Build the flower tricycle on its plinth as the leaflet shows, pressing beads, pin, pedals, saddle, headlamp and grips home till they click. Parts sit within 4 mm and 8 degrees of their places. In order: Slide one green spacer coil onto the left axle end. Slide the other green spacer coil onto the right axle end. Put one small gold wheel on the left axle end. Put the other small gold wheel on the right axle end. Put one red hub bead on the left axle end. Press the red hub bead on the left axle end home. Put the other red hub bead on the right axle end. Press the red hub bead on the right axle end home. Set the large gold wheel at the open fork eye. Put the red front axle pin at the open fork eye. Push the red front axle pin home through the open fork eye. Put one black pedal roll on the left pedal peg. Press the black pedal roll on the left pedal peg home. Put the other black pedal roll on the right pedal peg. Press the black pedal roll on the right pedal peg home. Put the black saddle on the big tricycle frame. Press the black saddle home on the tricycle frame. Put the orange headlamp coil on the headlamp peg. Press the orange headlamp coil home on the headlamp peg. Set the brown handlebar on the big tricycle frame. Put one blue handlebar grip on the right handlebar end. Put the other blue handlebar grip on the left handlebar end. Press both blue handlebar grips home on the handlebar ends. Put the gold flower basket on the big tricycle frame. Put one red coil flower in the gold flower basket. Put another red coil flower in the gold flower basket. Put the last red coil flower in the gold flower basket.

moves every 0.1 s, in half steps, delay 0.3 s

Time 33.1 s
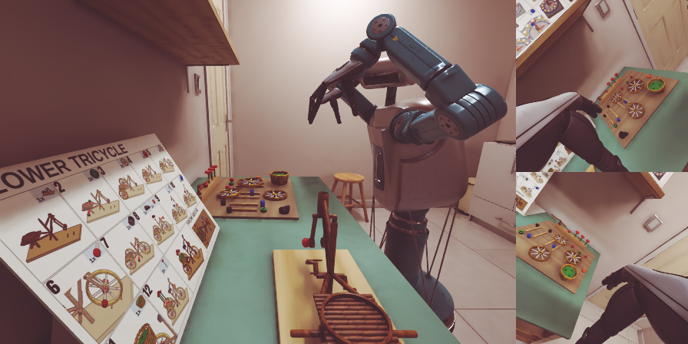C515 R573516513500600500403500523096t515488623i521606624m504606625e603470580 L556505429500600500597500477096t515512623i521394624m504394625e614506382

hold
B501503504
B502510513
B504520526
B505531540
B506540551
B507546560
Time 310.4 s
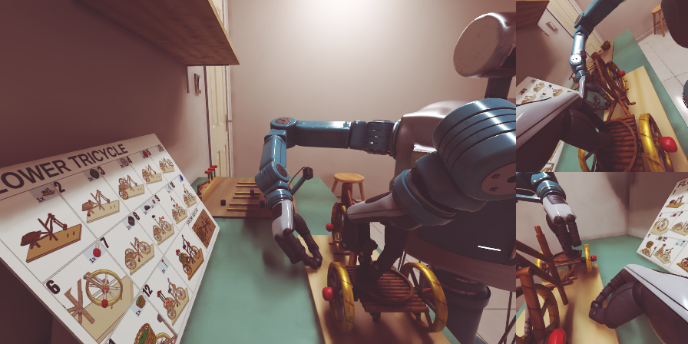C515 R528576355562570463449500414004t516533624i516559626m506544571e523523461 L541560325499600501549501413000t515461624i516445626m506456574e620521305

R479482508 Lt500509501i498483498
R481472507500496500500m500500497
R485468500500490500500 Li497487502
R488468492500484500500 Lt499512503i497489504
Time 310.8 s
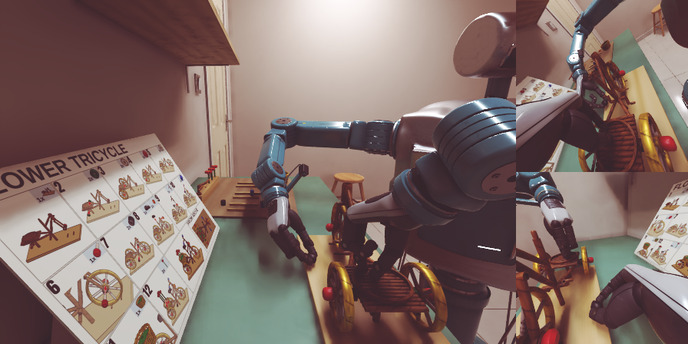C515 R525574357562569463448500414004t516533624i516559625m506544568e524523463 L541560325499600500549501413000t516460624i516442624m506456574e620521305

R494472484500476500500
R496476480500470500500 Li497490504
R499478478502466501500 Lt499512503
R500480476502464501500 Li498490503
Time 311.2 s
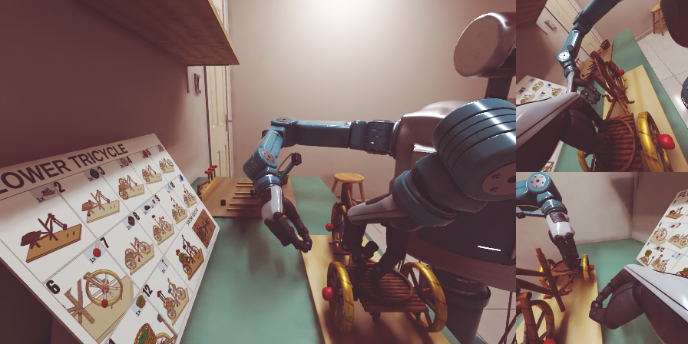C515 R523567357564570468456500410004t516533624i516559625m507544565e523522462 L541560325500600500549500413000t516460623i516441624m506457574e619521305

R502482477500466500500 Li498489503
R506488478500468500500 Lt499511503
R515496482500474500500 Li498489504
R522504486500482500500
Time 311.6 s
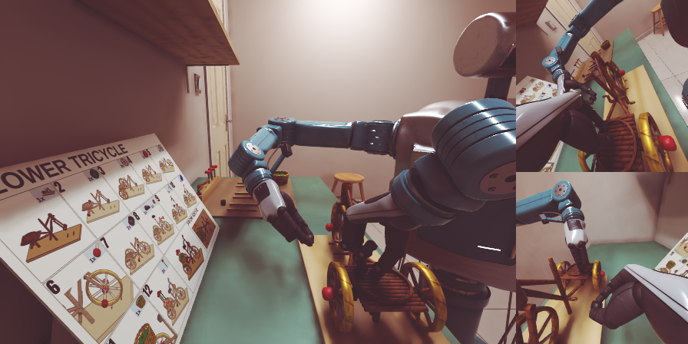C515 R524562353570570485480500402004t516533624i516559625m507544565e520521451 L541560325499600500549501413000t516462623i516443624m506457574e619521306

R519512491502490501500e499514488 Lt498510503
R515512496e500516500
R508510497500500500500t501506499
Li497486502
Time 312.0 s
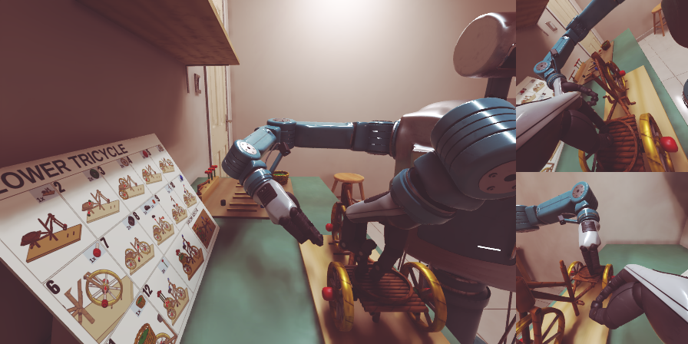C515 R528561350571571497496500400004t516533624i516559625m507544565e519522442 L541560326499600501549501413000t516464624i516445626m506457574e619521306

hold
hold
Li498486502
Lt498509501
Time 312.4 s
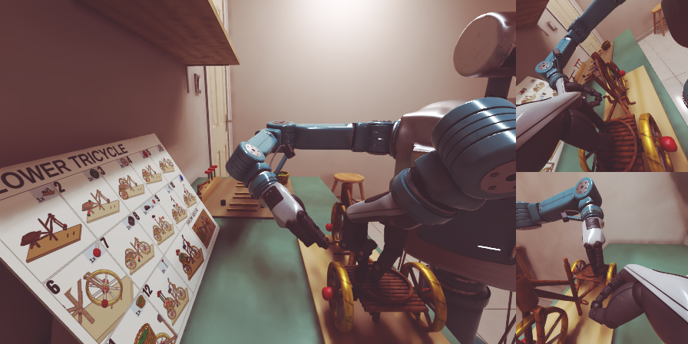C515 R530562350570571498497500400004t516533625i516559625m507544565e519524442 L541560325499600501549501413000t516463625i516445626m506457574e619521306

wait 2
Li498487502
hold
Lt498508502
Lt498508502
Re500482496
Re500476496 Lt498508502
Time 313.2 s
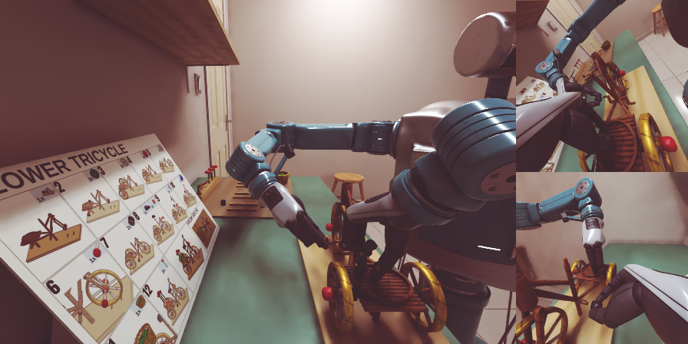C515 R529562350570571498497500400004t516533625i516559625m507544565e519524442 L541560326499600501549501413000t515463624i516443625m506456574e619521306

Re501472494
Re501474494
Lt498507502
hold
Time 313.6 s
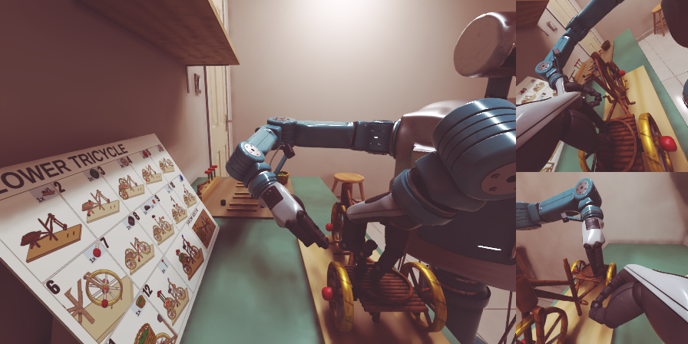C515 R529562350571571498497500400004t516533625i516559625m507544565e519520441 L541560325499600501549501413000t515463624i516443625m506456574e619521306

Lt497507502
hold
Li498489502
hold
R498504499 Li498490502
R501502498501500503500 Lt497508501
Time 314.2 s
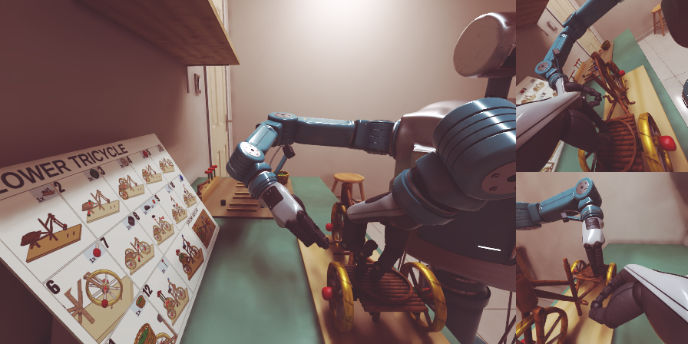C515 R529562350570571498497500400004t516533625i516559625m507544565e519518441 L541560325499600501549501413000t515462624i516442625m506456574e619521305

R503502497500500504500t502506498
R505500498499500506500e500506509
R507500499500500504500 Li498490503
R507502499 Li498490503
R508502497
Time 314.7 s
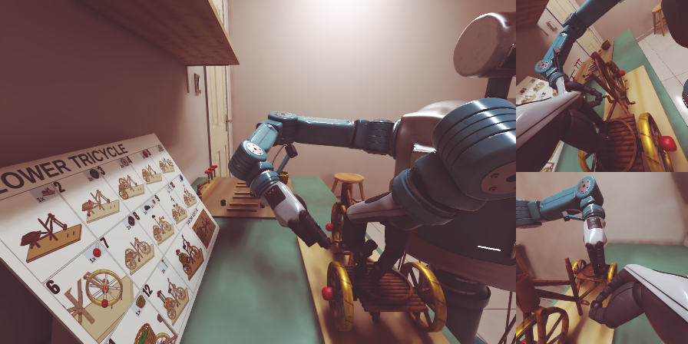C515 R530562350569573498497500400004t517533624i516559625m507544565e519517441 L541560325499600501549501413000t515463624i516443625m506456574e619521306

Re500510504
R501502498 Lt498504501
Li498488502
Lt499503501
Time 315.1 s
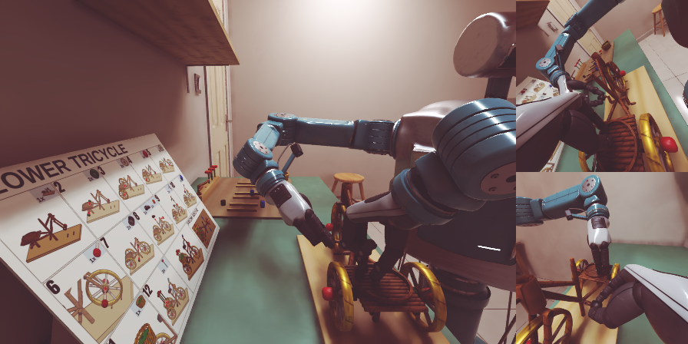C515 R533562350568574498497500400004t518533624i516559625m507544565e519518443 L541560326499600501549502413000t514465624i516445626m506456574e619521306

hold
Lt499502501i498488501
hold
R501502498t499506499 Lt499502501
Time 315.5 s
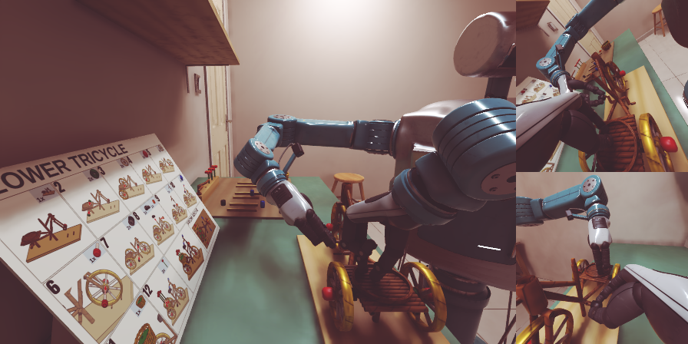C515 R533562350568574498497500400004t518533624i516559625m507544565e519519443 L541560326499600501549502413000t514464624i516444626m506456574e620521306

R503502497
R503504497
R503504497 Li498492502
Lt500504501
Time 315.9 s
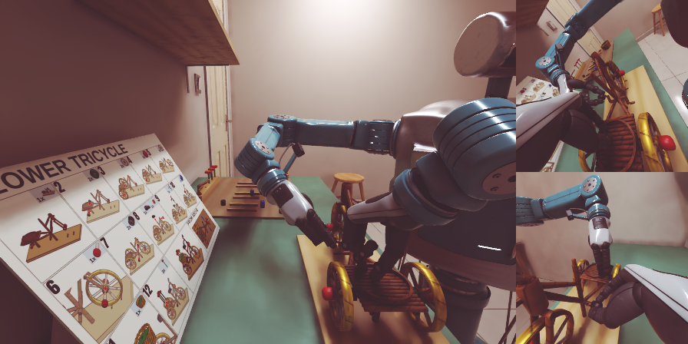C515 R533562350568574498497500400004t516533624i516559625m507544565e519519443 L541560325499600500549501413000t514462624i516442625m506456574e620521306

R498502499
Li498493502
hold
hold
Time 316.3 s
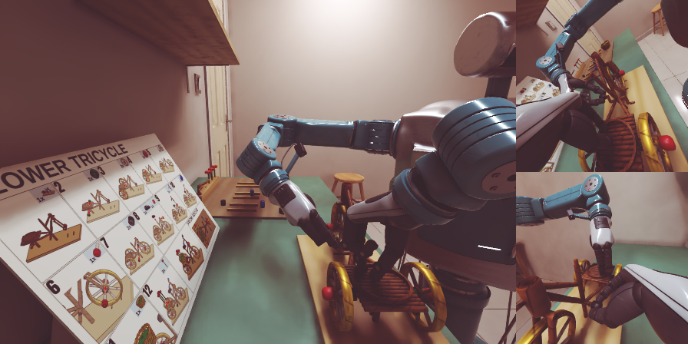C515 R534562350568574498497500400004t516533625i516559625m507544565e519519443 L541560325499600500549501413000t514463624i516442626m506456574e619521306

Rt501503499i500497499 Lt501502501
Rt500501500i500499500
Rt500499500i500501500 Li499492502
Rt500498500i500502500
Rt500498500i500502500 Lt501502500
Rt500497500i500503500 Li498493501
